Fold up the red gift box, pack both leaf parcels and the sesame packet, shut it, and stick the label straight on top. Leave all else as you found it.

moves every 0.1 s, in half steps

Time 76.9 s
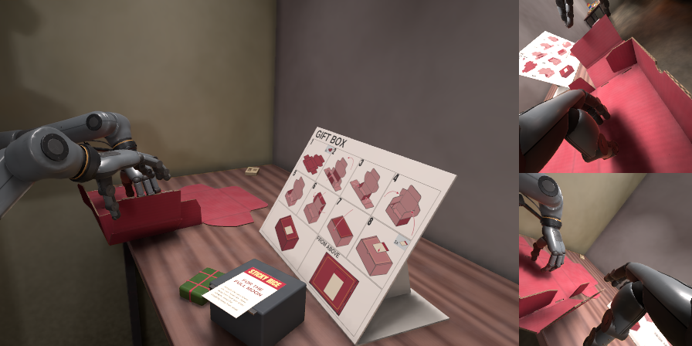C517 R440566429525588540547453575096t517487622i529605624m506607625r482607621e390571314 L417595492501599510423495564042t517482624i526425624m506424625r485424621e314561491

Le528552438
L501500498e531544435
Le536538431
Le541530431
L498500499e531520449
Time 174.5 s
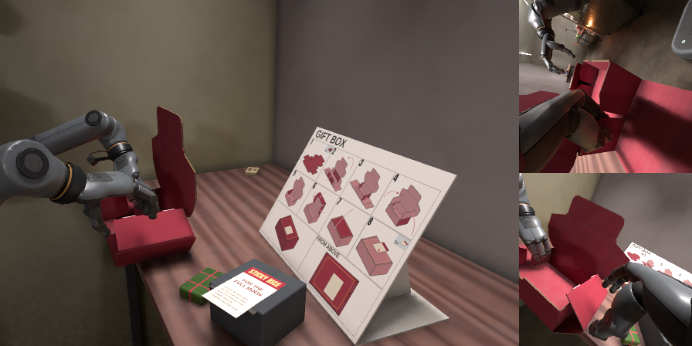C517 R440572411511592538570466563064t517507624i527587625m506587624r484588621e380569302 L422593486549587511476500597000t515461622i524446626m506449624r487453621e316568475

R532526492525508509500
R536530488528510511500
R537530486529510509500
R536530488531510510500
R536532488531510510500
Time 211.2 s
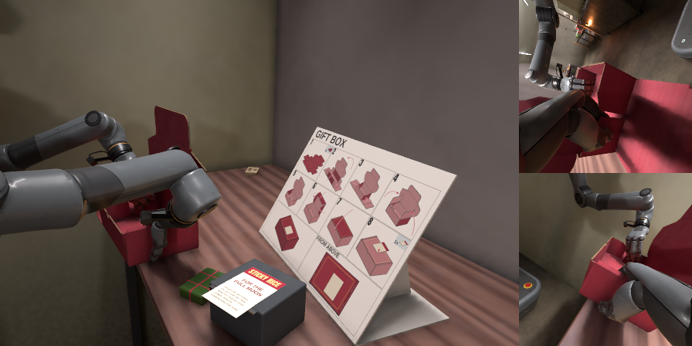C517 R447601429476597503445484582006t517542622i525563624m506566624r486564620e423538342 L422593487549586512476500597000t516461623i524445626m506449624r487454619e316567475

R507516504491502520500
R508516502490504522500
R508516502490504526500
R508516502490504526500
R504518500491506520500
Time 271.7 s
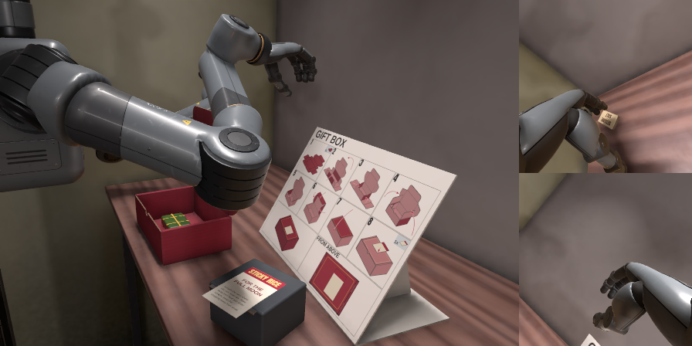C517 R522512480544581539560441554037t517520624i526573625m506574624r485574621e495533368 L483577574500600500436501423095t517509623i529399625m506397625r482397621e389563526

L508504534503462499500
L508506534503462499500
L510506535500462500500
L510506535500460500500
L510510535503462499500
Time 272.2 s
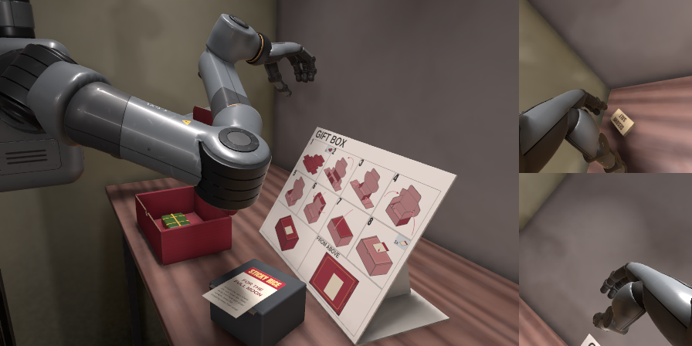C517 R522512480544581539560441554037t517520624i526573625m506574624r485574621e495533368 L486579584500600501468501405095t517509623i529399625m506397625r482397621e399559525

L513528535503468499500
L518544530503474499500
L513532518502484501500
L503510506
hold
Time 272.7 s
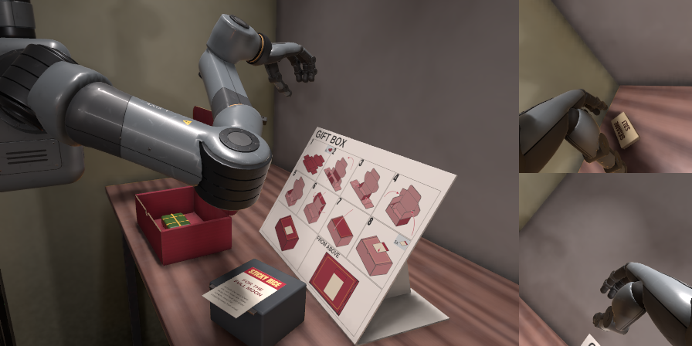C517 R522512480544581539560441554037t517520624i526573625m506574624r485574621e495533368 L489586591500600502487502401095t517509623i529399625m506397625r482397621e406555524

hold
L510516506
L523534513500498500500
L524542514
L517546510
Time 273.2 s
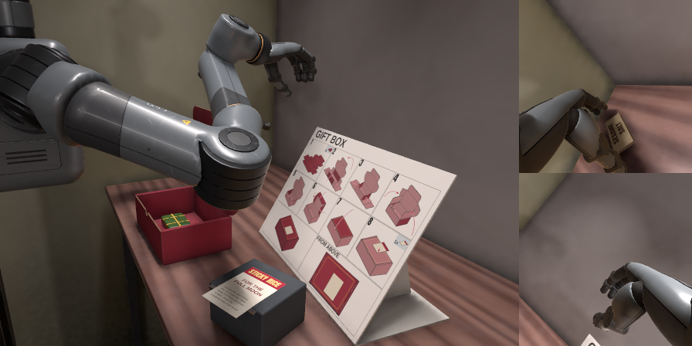C517 R522512480544581539560441554037t517520624i526573625m506574624r485574621e495533368 L492592593500600502488502401095t517509623i529399625m506397625r482397621e410553523

L510548506
L504544505501500498500
L501528503
hold
hold
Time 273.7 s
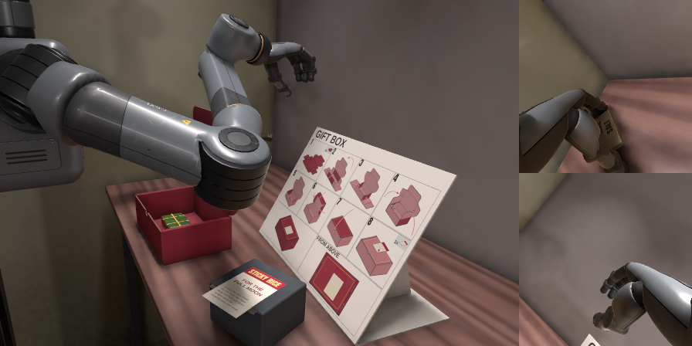C517 R522512480544581539560441554037t517520624i526573625m506574624r485574621e495533368 L494600594500600503488503401095t517509623i529399625m506397625r482397621e413552521

hold
Lt500495501i500501500m500503500r500502500
Lt500493501i500504500m500505500r500505500
Li500503500
Lt500495500i500500499m500505500r500505500
Lt500496500i500497498m500505500r500505500
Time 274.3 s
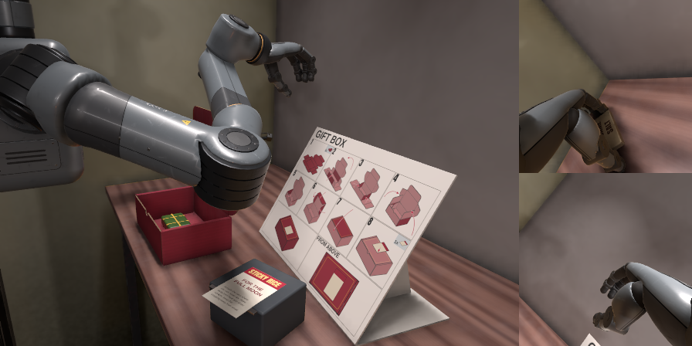C517 R522512480544581539560441554037t517520624i526573625m506574624r485574621e495533368 L494600594500600502488502401084t517504624i528406627m506402625r483402621e413552521

Lt500496500i500496498m500505500r500505500
Lt500495500i501492498m500505500r500505500
Lt500494500m500505500r500505500
Lt500494500m500505500r500505500
L499504502t500494500m500505500r500505500
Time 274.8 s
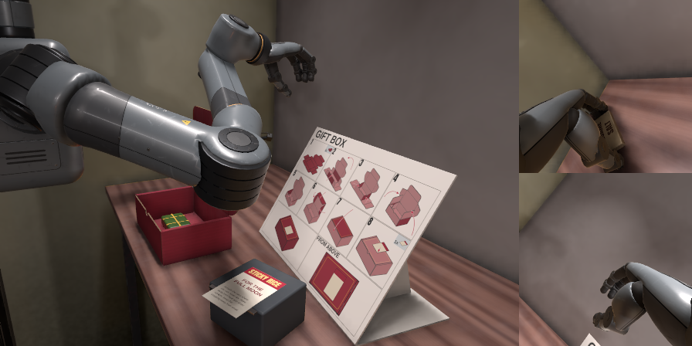C517 R522512480544581539560441554037t517520624i526573625m506574624r485574621e495533368 L494600593500600502488502401079t516500623i529399625m506410625r484410621e413552521

Lt500493501m500505500r500505500
Lm500505500r500505500
Lt500493501m500505500r500505500
Lt501496500i500501500m500501500r500497500
Lt501492501i500503501
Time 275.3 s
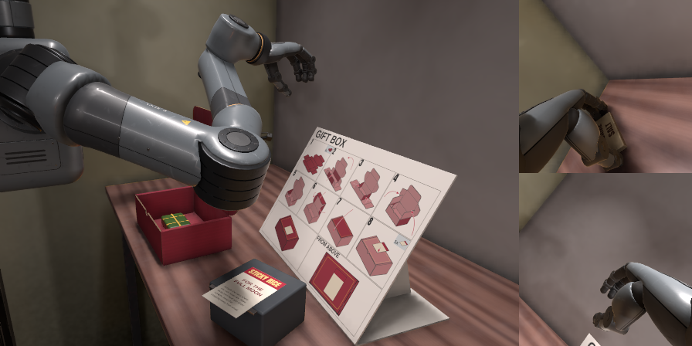C517 R522512480544581539560441554037t517520624i526573625m506574624r485574621e495533368 L494600593500600502488502401076t516498624i529398625m506414625r484416621e413552522

Lt501488500i500505501m500502499
Lt501487500
Li500503501r500499500
Lt500490500i500502500m500506499r500501500
Lm500507500
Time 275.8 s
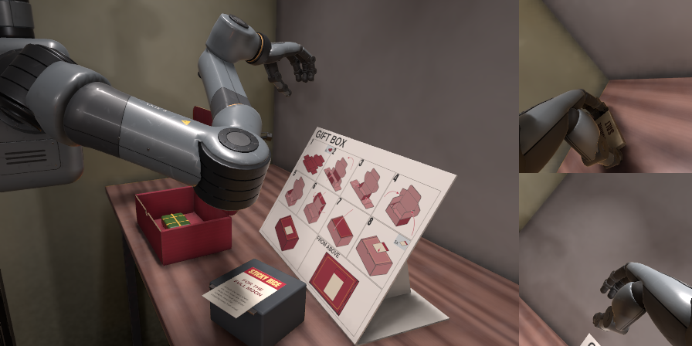C517 R522512480544581539560441554037t517520624i526573625m506574624r485574621e495533368 L494600593500600502488502401070t517495624i528405626m506412624r484412621e413552522

hold
hold
Li500501500
Lt500490500m500507499
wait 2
L499500502
L500496500
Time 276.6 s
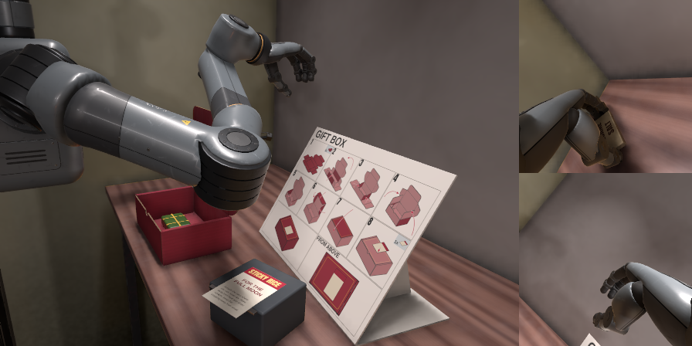C517 R522512480544581539560441554037t517520624i526573625m506574624r485574621e495533368 L494600594500600502488502401069t517494624i528406626m506412625r484412621e413552522

L502492501
L499482497
L493448487500502500500
L487420474500508500500
L477426460500520500500e449528513
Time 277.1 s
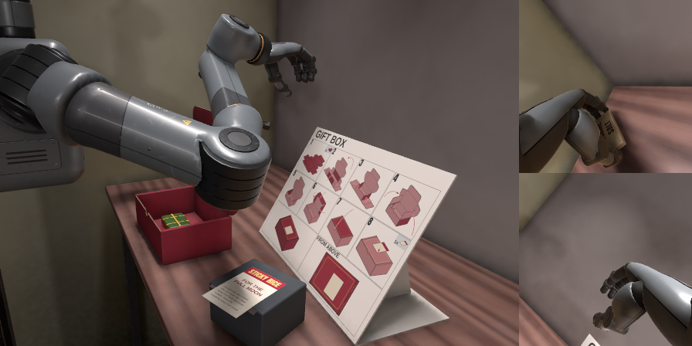C517 R522512480544581539560441554037t517520624i526573625m506574624r485574621e495533368 L492588590501600503484503401068t517494624i528406626m506412625r484412621e409554523

L463452447499532502500e431540510
L458472444497538501500
L457480446497538501500
L457482446499538502500
L459484445499538502500t499491500m500508499r500501500
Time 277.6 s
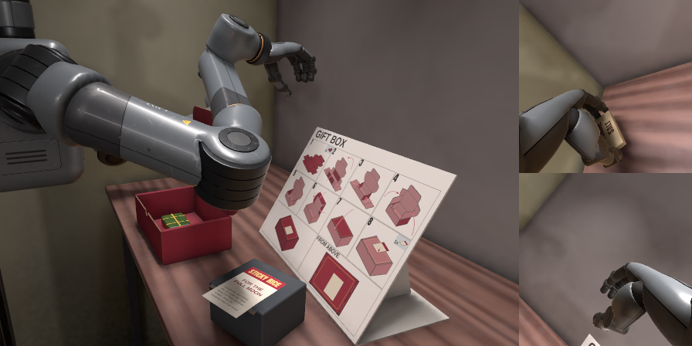C517 R522512480544581539560441554037t517520624i526573625m506574624r485574621e495533368 L481580575501600502452503413068t517494624i528406626m506412625r484412621e390564523

L458484447497538501500
L457484446496538503500
L458484447496538503500
L459482445497538501500
L458482444497538501500
